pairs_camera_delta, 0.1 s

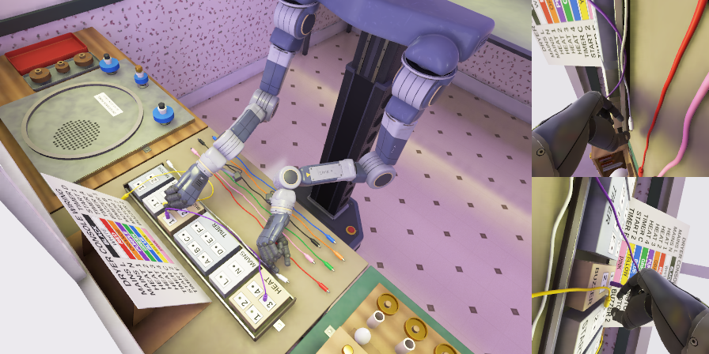R -279 67 1002, -86 29 43, -5 78 -63, 9, tips 15 30 124, 16 64 125, 6 44 74, -10 40 66, -21 39 59. L 41 240 951, 40 92 4, 83 -38 41, 11, tips 15 -29 125, 15 -65 126, 7 -44 75, -10 -40 66, -21 -39 59. Base. Camera 920, 7 -62 -78

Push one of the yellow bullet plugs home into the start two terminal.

R: position x=-1 y=+6 z=+9 grip=-3 thumb thumb_x=+1 thumb_y=+4 thumb_z=-1 index index_x=+0 index_y=-4 index_z=-1 middle middle_x=+0 middle_y=+0 middle_z=-1 ring ring_x=+0 ring_y=+0 ring_z=-1 little little_x=+0 little_y=+0 little_z=-1 | L: position x=+0 y=+0 z=+0 grip=+1 thumb thumb_x=+0 thumb_y=+0 thumb_z=+0 index index_x=+0 index_y=+0 index_z=+0 middle middle_x=+0 middle_y=+0 middle_z=+0 ring ring_x=+0 ring_y=+0 ring_z=+0 little little_x=+1 little_y=+0 little_z=+0 | base forward=+0 left=+0 turn_left=+0.0
